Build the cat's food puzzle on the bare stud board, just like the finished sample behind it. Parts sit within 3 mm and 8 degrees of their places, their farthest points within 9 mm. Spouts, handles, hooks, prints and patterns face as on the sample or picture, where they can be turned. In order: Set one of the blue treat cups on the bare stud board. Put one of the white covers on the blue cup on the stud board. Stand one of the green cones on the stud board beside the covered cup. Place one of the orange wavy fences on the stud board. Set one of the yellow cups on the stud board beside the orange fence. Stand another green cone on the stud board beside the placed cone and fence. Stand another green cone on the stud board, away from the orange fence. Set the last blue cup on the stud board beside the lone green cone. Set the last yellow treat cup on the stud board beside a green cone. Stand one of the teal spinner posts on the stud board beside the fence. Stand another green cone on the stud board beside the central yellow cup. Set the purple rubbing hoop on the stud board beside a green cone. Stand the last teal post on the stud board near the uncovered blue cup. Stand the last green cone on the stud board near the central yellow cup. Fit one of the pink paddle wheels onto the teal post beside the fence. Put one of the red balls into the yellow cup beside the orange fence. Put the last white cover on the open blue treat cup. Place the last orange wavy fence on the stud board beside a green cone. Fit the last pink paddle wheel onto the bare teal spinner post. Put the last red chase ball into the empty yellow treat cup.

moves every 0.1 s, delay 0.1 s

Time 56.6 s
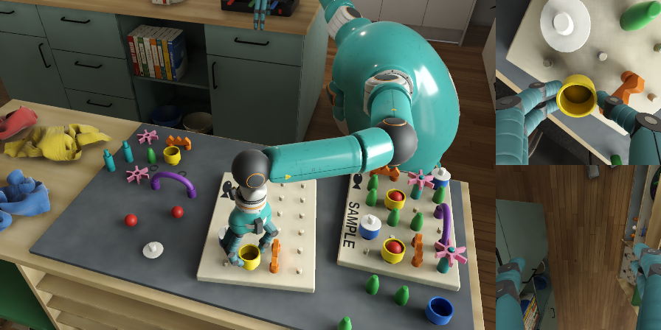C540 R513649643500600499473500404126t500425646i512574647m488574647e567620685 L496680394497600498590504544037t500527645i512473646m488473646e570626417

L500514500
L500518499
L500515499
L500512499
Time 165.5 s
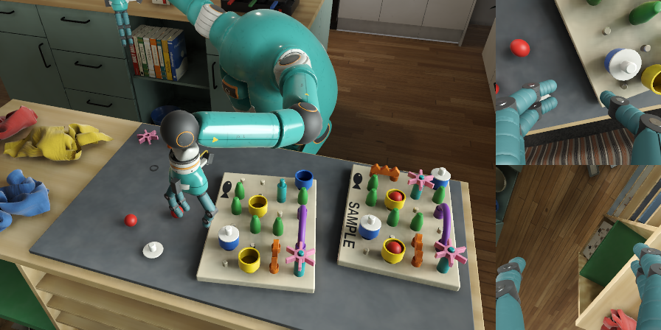C540 R389649613500600500528500404126t500425646i512574647m488574647e412620677 L463669412500600500582500442052t500535646i512466647m488466646e526634446

L450504520t500496500i500504500m500504500
L451504520501499501500t500495500i500505500m500505500
L452504520t500495500i500505500
L454506519i500502500m500502500
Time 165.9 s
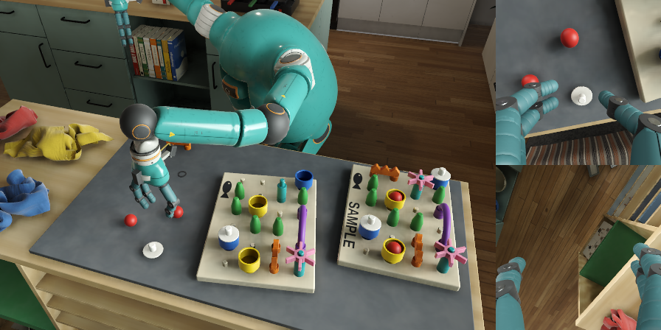C540 R389649613500600500528500404126t500425646i512574647m488574647e412620677 L439670422499600501582502443045t500532646i512469647m488469646e503636451

L458508517t500488497i500509498m500509498
L469513513t500495499i500503499m500503499
L480517508t500490497i500509498m500508498
L491516503500499501500t500505501i500498501m500498501
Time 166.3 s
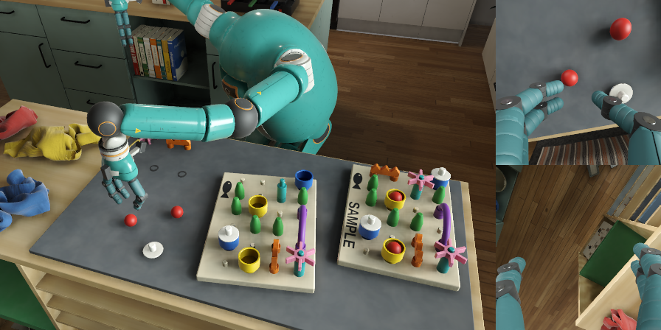C540 R388649613500600500528500404126t500425646i512574647m488574647e412620677 L424674429499600501582502443032t500524644i512475645m488475645e491636456

L497511501i500497501
L500506500
hold
L500500500
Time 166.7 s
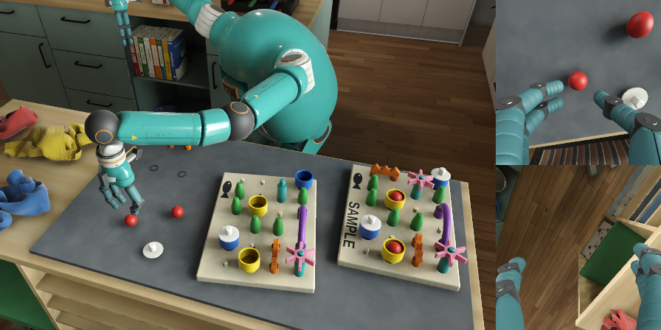C540 R389649613500600500528500404126t500425646i512574647m488574647e412620677 L422679429498600501583502444038t500528645i512473646m488474646e490639456

hold
L500501500
L500505501e503500499
L500511501499500499500e503503499
L500517501e503507498
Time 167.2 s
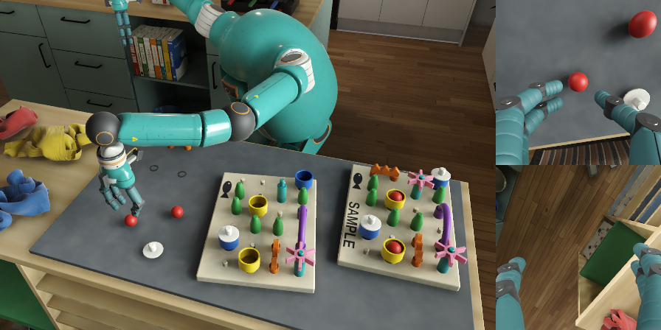C540 R389649613500600500528499404126t500425646i512574647m488574647e412620677 L422681430499600501583502444038t500528645i512473646m488473646e491639456

L499521502500501500500
L500519501
L500515500t500497500i500503500m500504500
L500511499t500489500i500511500m500511500
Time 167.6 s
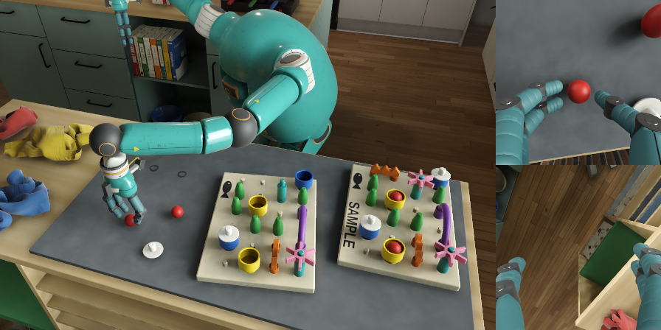C540 R389649613500600500528500404126t500425646i512574647m488574647e412620677 L422688430499600501582502443038t500528645i512473646m488473646e492643455

L500507500i500511500m500511500
L500503500t500489500i500511500m500510500
Lt500498499i500500499m500501499
Lt500493497i500503498m500504498
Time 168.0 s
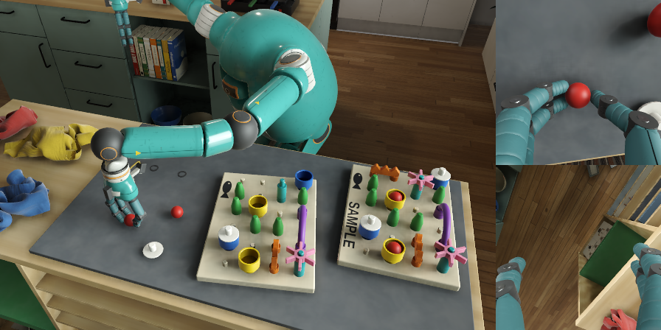C540 R389649613500600500528499404126t500425646i512574647m488574647e412620677 L422690430498600501582502443025t500522646i512480647m488480647e492644455

Lt500488494i500507496m500508496
Lt500489495
Lt500488496i500510497m500511497
L500500500
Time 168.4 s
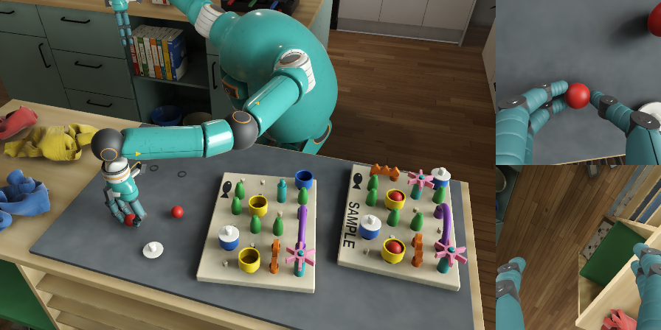C540 R389649613500600500528500404126t500425646i512574647m488574647e412620677 L422691430498600501582502443024t500521644i512480646m488480646e492644455

L501494500
L503486499
L509478495
L518475491500501500500
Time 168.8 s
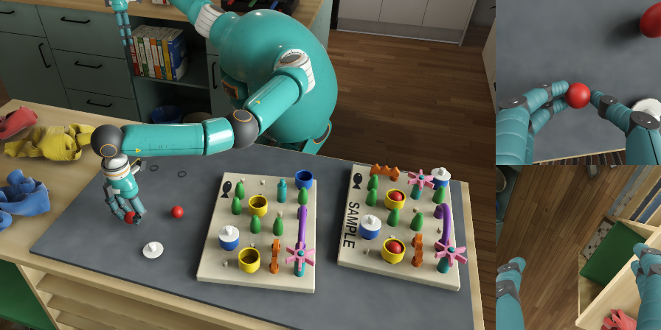C540 R389649613500600500528500404126t500425646i512574647m488574647e412620677 L423687430499600501582502443024t500521645i512480646m488481646e493643455

L529478486500502500500
L537482481500502500500
L543486478500503500500
L546489478501503500500e540493488
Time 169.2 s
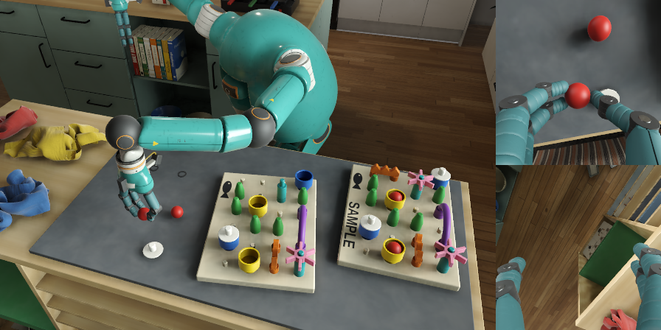C540 R389649613500600500528499404126t500425646i512574647m488574647e412620677 L436678423498600500581502441024t500521645i512480646m488481646e502640450

L547490477501503499500e538491491
L546490477500503499500
L546490478500503500500
L546489477501503500500
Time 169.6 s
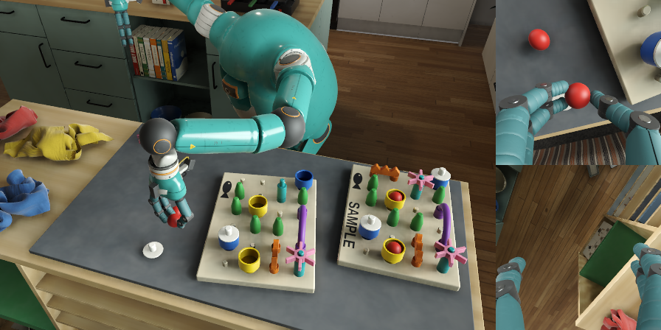C540 R389649613500600500528499404126t500425646i512574647m488574647e412620677 L458673412498600501577502437024t500521645i512480646m488481646e523636446

L547490477501503500500
L546491477500503500500
L546490477500503499500
L546490478500503499500
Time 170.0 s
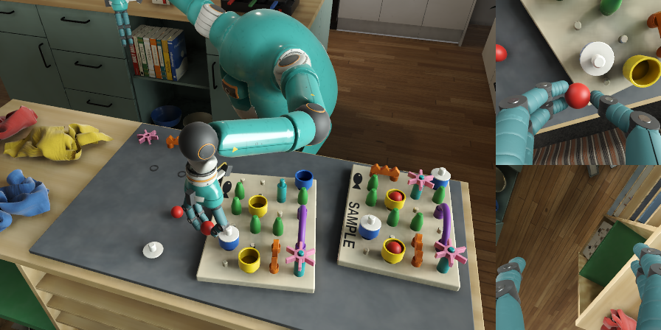C540 R389649613500600500528499404126t500425646i512574647m488574647e412620677 L478669402499600501574502433024t500521645i512480646m488481646e535633445

L543494479500502500500
L538499481500502500500
L527507486
L516513492499501500500
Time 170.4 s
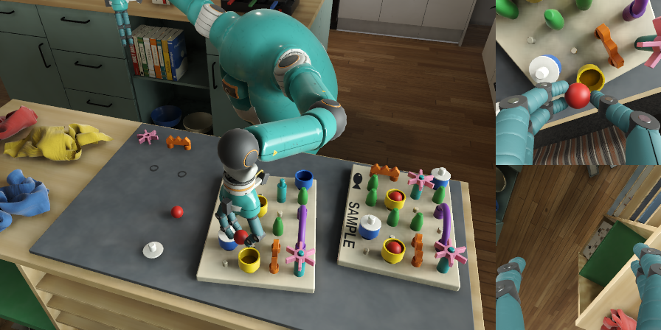C540 R389649613500600500528499404126t500425646i512574647m488574647e412620677 L494668394499600502573502431024t500521645i512480646m488481646e542632446

L507513497
L503508499
hold
hold
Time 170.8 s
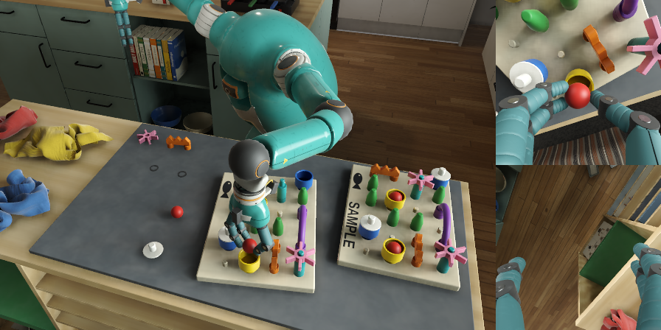C540 R389649613500600500528499404126t500425646i512574647m488574647e412620677 L496673393499600501572502431024t500521645i512480646m488481646e545633447

L499500500
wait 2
L499504498
L498507497
L499507498
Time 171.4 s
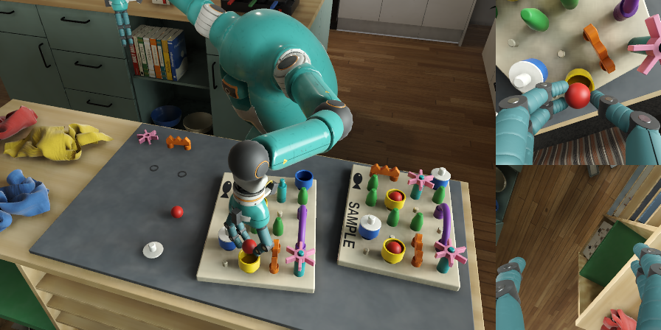C540 R389649613500600500528500404126t500425646i512574647m488574647e412620677 L496674392499600501572502431024t500521645i512480646m488481646e545634446

L500505500
L500504500
L500504500
hold
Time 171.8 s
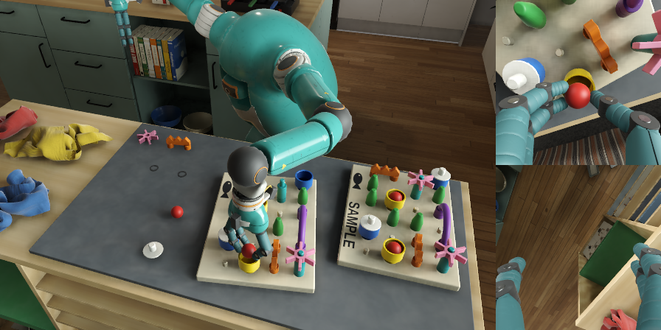C540 R389649613500600500528500404126t500425646i512574647m488574647e412620677 L496676392499600501572502431024t500521645i512480646m488481646e545634446

L500502500
hold
hold
hold
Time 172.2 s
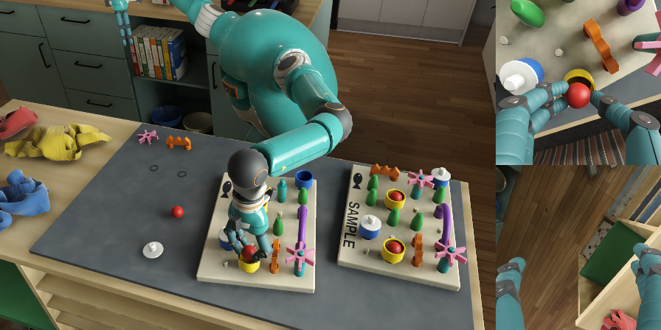C540 R389649613500600500528500404126t500425646i512574647m488574647e412620677 L496677392499600501572502431024t500521645i512480646m488481646e545634446

Lt500493498i500504499m500505498
Lt500500501i500501500m500501500
Lt500501500i500499500m500499500
Lt500502500i500497500m500497500
Lt500502499
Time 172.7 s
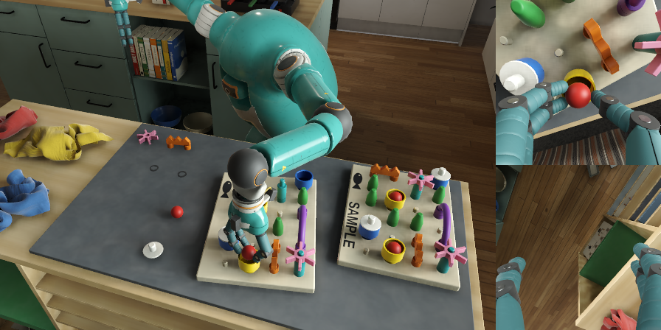C540 R389649613500600500528500404126t500425646i512574647m488574647e412620677 L496677392499600501572502431027t500523646i512479646m488480647e545634446

hold
Lm500498500
Li500499500m500498500
Li500499500
